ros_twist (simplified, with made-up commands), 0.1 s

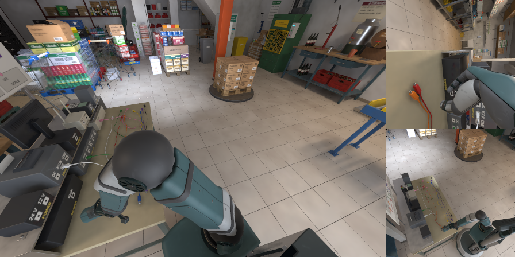R 390 418 109, 65 5 -76, -8 100 0, 14, tips 15 26 124, 16 67 125, 6 43 75. Base. Head -28 42. Camera 14 134 766, 66 -35 -67, -47 -88 0

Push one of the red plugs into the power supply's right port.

twist: {linear: {x: 0.015, y: 0.012, z: -0.114}, angular: {x: 0.28, y: 0.35, z: -0.34}}
gripper: {position: 0.014}
thumb: {thumb_x: 0.000, thumb_y: 0.000, thumb_z: 0.000}
index: {index_x: 0.000, index_y: 0.000, index_z: 0.000}
middle: {middle_x: 0.000, middle_y: 0.000, middle_z: 0.000}
cmd_vel: {linear: {x: 0.000, y: 0.000}, angular: {z: 0.00}}
head: {pan: 0.00, tilt: 0.00}
